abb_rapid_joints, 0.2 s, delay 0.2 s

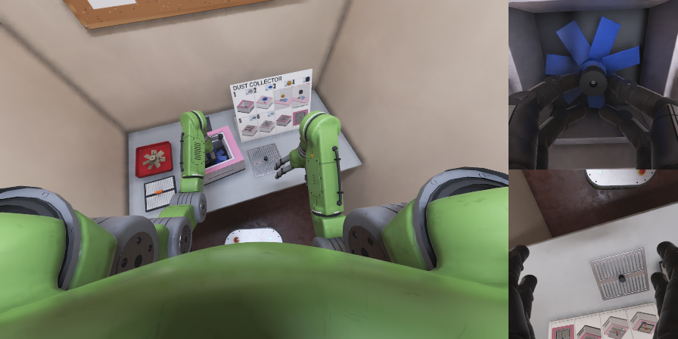R joints -5 -57 89 86 105 165 20, 347 -175 1032, 0 0 -100, 0 100 0, 126, tips 18 -74 147, 18 74 147, -18 74 147, -18 -74 147. L joints 0 11 14 81 131 133 148, 518 201 875, 0 0 -100, -95 -30 0, 24, tips 18 19 147, 18 -20 147, -18 -15 145, -18 15 145. Torso joints 800. Base. Camera 92 -3 1624, 41 -2 -91, -5 -100 0
T_ROB_R: MoveAbsJ [-4.8,-56.7,89.3,85.6,104.7,165.0,19.6], vmax, fine, tool0;
T_ROB_R: g_MoveTo 126.1;
T_ROB_R: Set_thumb [18.4,-73.8,146.7];
T_ROB_R: Set_index [18.4,73.7,146.7];
T_ROB_R: Set_middle [-18.4,73.7,146.7];
T_ROB_R: Set_ring [-18.4,-73.7,146.7];
T_ROB_L: MoveAbsJ [0.5,10.7,13.5,80.9,131.3,132.8,148.4], vmax, fine, tool0;
T_ROB_L: g_MoveTo 23.5;
T_ROB_L: Set_thumb [18.2,19.5,146.9];
T_ROB_L: Set_index [18.4,-20.0,147.2];
T_ROB_L: Set_middle [-18.4,-15.1,145.0];
T_ROB_L: Set_ring [-18.4,14.9,145.2];
Set_torso [799.6];
Set_base [0.0,0.0,0.0];

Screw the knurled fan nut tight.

T_ROB_R: MoveAbsJ [-4.8,-56.7,89.3,85.7,104.8,165.0,19.5], vmax, fine, tool0;
T_ROB_L: MoveAbsJ [0.4,11.6,15.3,77.4,132.0,131.6,123.4], vmax, fine, tool0;
T_ROB_L: g_MoveTo 6.6;
T_ROB_L: Set_thumb [18.2,0.0,138.3];
T_ROB_L: Set_index [18.4,7.8,134.4];
T_ROB_L: Set_middle [-18.4,5.3,135.2];
T_ROB_L: Set_ring [-18.4,-5.8,135.4];
